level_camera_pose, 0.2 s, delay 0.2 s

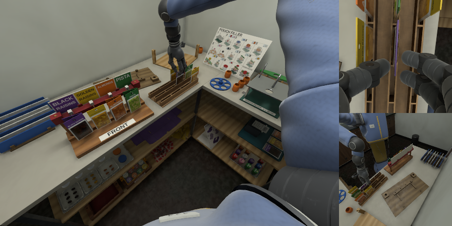R 53 489 827, 14 98 13, 70 0 -71, 14, tips 0 -19 176, 15 17 178, -15 18 178. Base. Camera 634, 0 74 68, 100 0 0
R513622457514598513570500429014t500500500i500500500m500500500 B500500500

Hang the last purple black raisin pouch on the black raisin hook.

R513625457514598514570500429014
